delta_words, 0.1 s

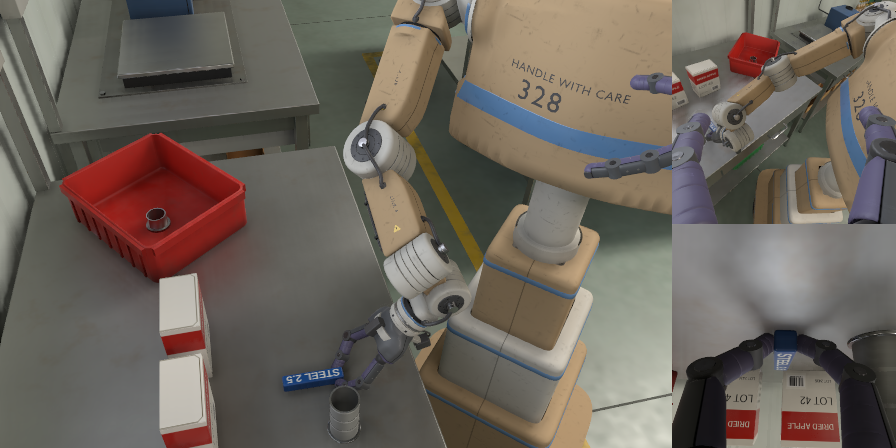R 8 845 551, -65 75 -14, 21 1 -98, 13, tips 0 -14 145, 0 16 146. L 317 366 558, -69 42 59, 54 -25 81, 126, tips 0 75 146, 0 -74 147. Camera 860, 0 68 73, 100 0 0

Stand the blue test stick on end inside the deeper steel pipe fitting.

R right 0 tipaway 0 close 12t500530482i500457470 L right 0 tipaway 0
